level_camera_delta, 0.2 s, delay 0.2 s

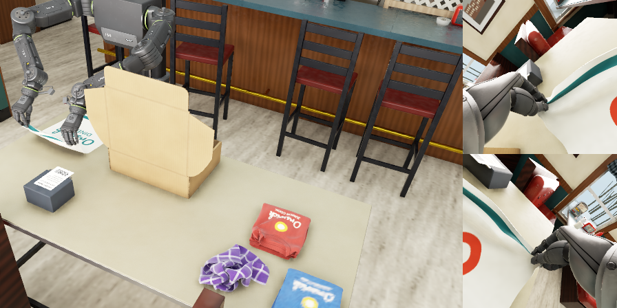R -761 935 1430, -3 100 -9, -35 -9 -93, 0, tips 14 34 106, 20 44 106, 2 40 106, -11 38 102, -24 40 92. L -555 939 1330, -2 100 -9, 26 10 96, 0, tips 13 -33 105, 18 -41 105, 3 -40 106, -11 -38 103, -24 -40 92. Base. Camera 1031, 5 58 82, 100 -9 0

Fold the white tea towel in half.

R521464549492494502500t500525491i496485494m502494497r500500500l500500500 L522461548493508503501t507457470i497525485m503514491r500500500l500499500 B500500500
